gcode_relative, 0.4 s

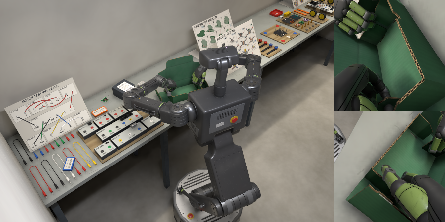R 497 -196 909, 3 -32 -95, -3 95 -32, 0, tips 64 95 80, 21 81 105, 5 84 111, -11 76 105, -32 69 91. L 539 51 875, 38 4 -92, -14 99 -2, 0, tips 17 -37 106, 20 -52 107, 6 -46 61, -10 -43 56, -22 -42 51. Base. Camera -917 671 2212, 67 -27 -69, -41 -91 -3

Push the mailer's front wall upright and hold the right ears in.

T1 G91 G1 X0.8 Y0.0 Z-0.5
T1 M100 (index) 0.7 -0.9 0.1
T1 M100 (ring) -1.3 2.0 1.1
T2 G91 G1 X4.3 Y-0.2 Z15.2 A-0.1 B0.0 C-0.6 S0.0
T2 M100 (thumb) -3.5 23.0 12.8
T2 M100 (index) -3.2 -18.5 13.5
T2 M100 (middle) -0.1 -0.6 -1.1
